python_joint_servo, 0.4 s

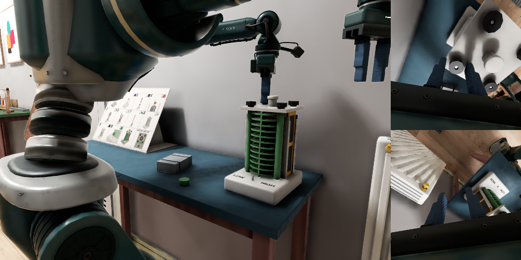R joints 106 71 -92 100 -83 101 -32, 430 -386 303, 0 0 -100, -88 48 0, 35. L joints 94 -11 -88 59 -87 92 7, 470 -125 244, -1 -1 -100, -89 -45 1, 35. Torso joints 392. Base. Camera -184 -521 285, 67 72 -18, 73 -68 0
right.servo_j([1.844, 1.237, -1.611, 1.748, -1.442, 1.771, -0.552])
right.gripper.move(0.035)
left.servo_j([1.636, -0.189, -1.544, 1.031, -1.516, 1.613, 0.121])
left.gripper.move(0.035)
torso.move(0.392)
base.move(0.000, 0.000, 0.000)

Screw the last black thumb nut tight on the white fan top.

left.servo_j([1.646, -0.189, -1.559, 1.027, -1.499, 1.605, 1.072])
